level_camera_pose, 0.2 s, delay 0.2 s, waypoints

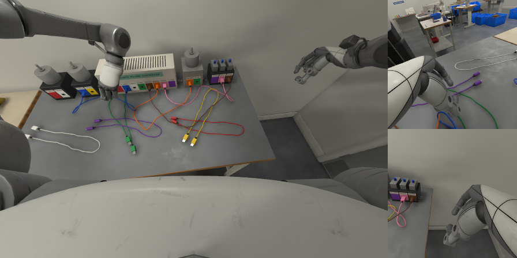R 391 343 411, -33 94 9, 26 0 96, 13, tips 16 30 122, 18 71 123, 7 47 80, -11 44 71. L -382 445 410, -40 91 0, 0 0 100, 13, tips 16 -30 122, 18 -71 124, 7 -47 80, -11 -43 71. Base. Head 0 62. Camera 1391, 0 88 47, 100 0 0
R598586353467594509526500596013t500500500i500500500m500500500r500500500 L404611352460591500500500600013t500500500i500500500m500500500r500500500 B500500500 E500500

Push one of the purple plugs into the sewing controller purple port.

R598586353467594509527500596013t500501499i500499500m500500499r500500498 L405611352460591500500500600013i500500499 B500501550 E496498
